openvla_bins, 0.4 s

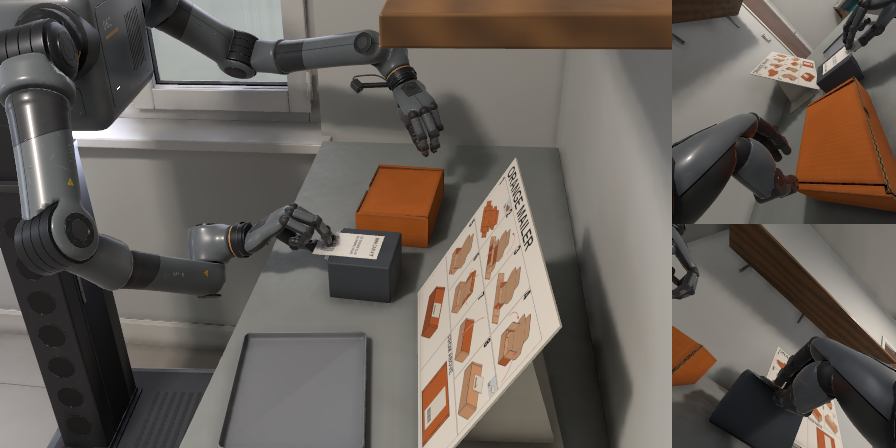R -20 31 1341, 91 41 0, 34 -76 -56, 1, tips 17 37 124, 24 54 125, 6 55 125, -13 40 67. L 183 -162 1564, 32 90 31, -26 -23 94, 30, tips 16 -23 123, 26 -70 125, 6 -70 125, -13 -40 66. Base. Camera 778, -5 -86 -50

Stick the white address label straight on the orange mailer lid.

128 128 128 128 128 128 0 129 135 125 127 125 126 128 126 126 128 128 126 128 128 128 128 128 128 80 128 128 128 128 128 128 128 128 128 128 128 128 128 128 128
